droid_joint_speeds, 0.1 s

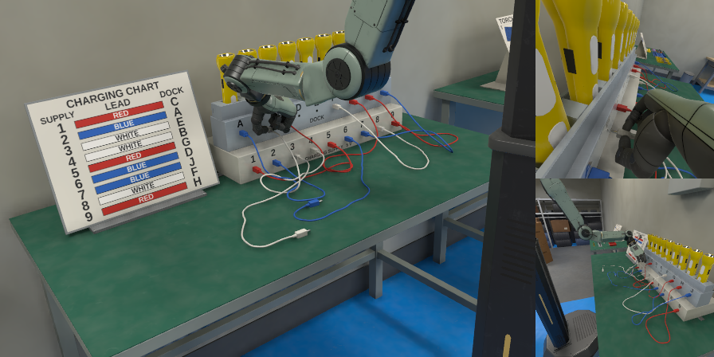R joints 7 18 70 -43 -76 116, 646 -213 117, 40 -13 -91, -32 -95 0, 1, tips 21 41 129, 24 67 132, 8 54 75, -14 52 67. Torso joints 828. Base. Camera -315 828 599, 63 -67 -40, -75 -66 -7

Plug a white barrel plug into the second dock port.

[-0.01, 0.09, -0.15, -0.04, -0.02, 0.00, 1.00, 0.000, 0.000, 0.000, 0.000, 0.000, 0.000, 0.000, 0.000, 0.000, 0.000, 0.000, 0.000, 0.000, 0.000, 0.000, 0.00]
